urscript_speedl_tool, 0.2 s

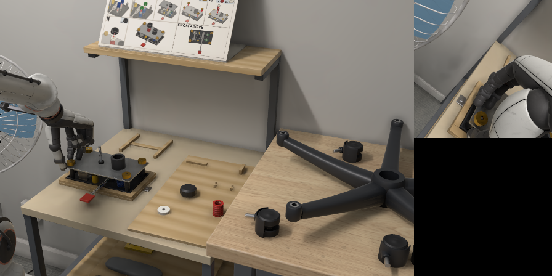R -406 708 1306, 0 100 -1, 29 1 96, 42, tips 21 37 176, 34 97 178, 10 104 177, -14 57 91, -31 57 82. Base. Camera 785, 0 44 90, 100 -1 0

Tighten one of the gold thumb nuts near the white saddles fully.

speedl(in_tool([0.000, 0.000, 0.000, 0.00, 0.00, 0.00]), a=5)
rq_move(175)
set_thumb([0.000, 0.000, 0.000])
set_index([0.000, 0.000, 0.000])
set_middle([-0.001, -0.009, 0.006])
set_ring([0.000, 0.000, 0.010])
set_little([0.004, -0.004, 0.005])
set_base([0.000, 0.000, 0.00])
